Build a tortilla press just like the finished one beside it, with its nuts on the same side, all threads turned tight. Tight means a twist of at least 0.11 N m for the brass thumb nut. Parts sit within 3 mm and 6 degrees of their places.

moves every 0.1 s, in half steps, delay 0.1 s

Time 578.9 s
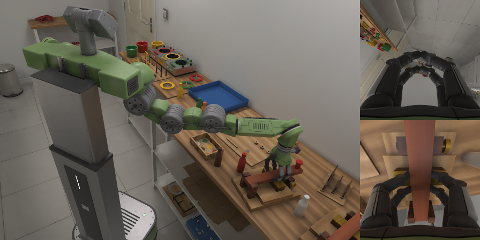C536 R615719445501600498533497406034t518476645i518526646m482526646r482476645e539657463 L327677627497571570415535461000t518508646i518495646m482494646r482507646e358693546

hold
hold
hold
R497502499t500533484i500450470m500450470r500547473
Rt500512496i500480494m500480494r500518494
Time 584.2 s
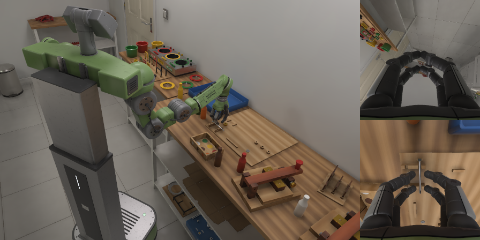C536 R565728557500600500584500555017t518484647i518517646m482516647r482484647e504682512 L327677628497571570415535461000t518507646i518495646m482494646r482507646e358693545

hold
hold
Lt500498499
R499502498
R500512496
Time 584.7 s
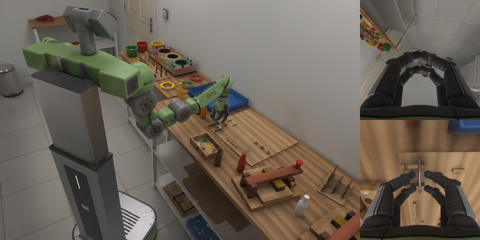C536 R565728557500600500584500555017t518484647i518517646m482516647r482484647e504682512 L327677628497571570415535461000t518508645i518495646m482494646r482507646e358693545

R500524493
R502524492
R501516495
R499510498
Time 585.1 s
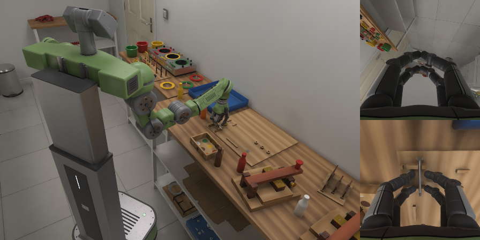C536 R566733556500600500584500554017t518484647i518517646m482516647r482484647e504684511 L327677628497571570415535461000t518508645i518495646m482494646r482507646e358693545

R497506499
R499506498
R501506497r500499500
R501506497
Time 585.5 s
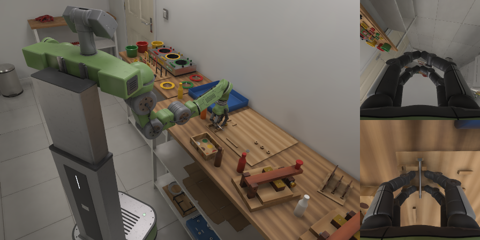C536 R565734556500600500584500554017t518484647i518517646m482516647r482484647e504685511 L327677628497571570415535461000t518508645i518495646m482494646r482507646e358693545

R499506498
R499504498 Lm500503498
hold
hold
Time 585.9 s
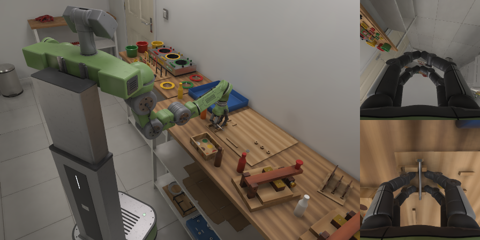C536 R565735556500600500584500554017t518484647i518517646m482516647r482484647e504686511 L327677628497571570415535461000t518508645i518495646m482494646r482507646e358693545

Rt500503500i500498500m500496500r500503500
Rt500506500i500496500m500494500r500505500
Ri500495500r500505500
Rt500506499i500495500m500494499r500506499
Rt500506500i500495500m500494500r500506500
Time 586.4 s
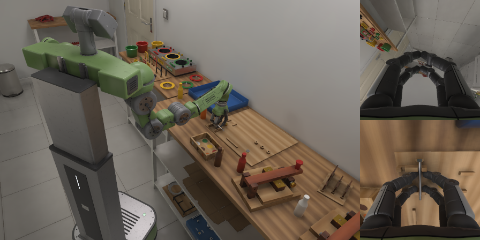C536 R565735556500600500584500554006t518490647i518512647m482511647r482488647e504686511 L327677628497571570415535461000t518508645i518495646m482494646r482507646e358693545

Rt500505500i500495500m500494500r500506500
Rt500499500i500495500m500499500r500506500
R501500497500502500500t500504498i500496498m500494497r500505498
Rt500509496i500490495m500488494r500511495
